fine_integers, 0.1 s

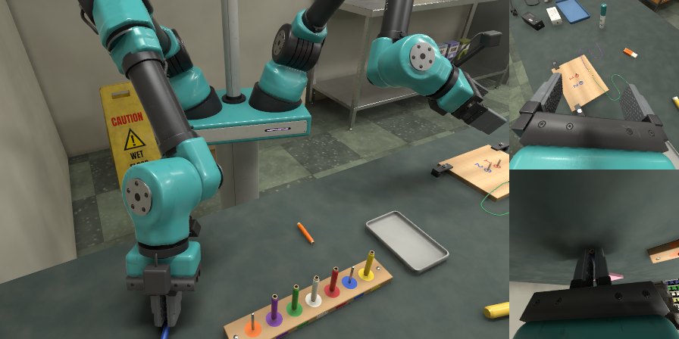R 820 -203 19, 39 -8 -92, 20 98 0, 8. L 599 428 189, 23 85 -48, 93 -34 -14, 94. Camera 1130 -121 485, -80 13 -58, 17 98 -1
81994,-20295,1854,2734,27218,-572,761,59913,42809,18913,-18793,-12072,-9931,9400

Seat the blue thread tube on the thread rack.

81995,-20289,2705,2808,27209,-522,39,59867,42768,18911,-18797,-12076,-9930,9400
